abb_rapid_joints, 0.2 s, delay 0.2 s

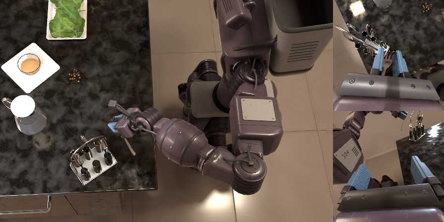R joints 24 41 21 127 -53 79 -26, 448 -244 1160, -3 100 -7, 98 1 -21, 94. L joints 117 105 -105 127 82 -39 15, 587 343 1132, 63 -25 -73, -54 -82 -19, 23. Torso joints 203. Camera 528 898 2514, -8 -40 -91, -100 6 6
T_ROB_R: MoveAbsJ [23.9,41.5,20.6,127.2,-52.6,78.8,-25.9], vmax, fine, tool0;
T_ROB_R: g_MoveTo 94.0;
T_ROB_L: MoveAbsJ [117.0,105.2,-104.7,127.1,81.6,-39.0,15.4], vmax, fine, tool0;
T_ROB_L: g_MoveTo 23.3;
Set_torso [202.8];

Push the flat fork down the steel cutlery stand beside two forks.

T_ROB_L: MoveAbsJ [112.4,113.5,-106.4,120.9,95.8,-18.1,-2.0], vmax, fine, tool0;
T_ROB_L: g_MoveTo 0.0;
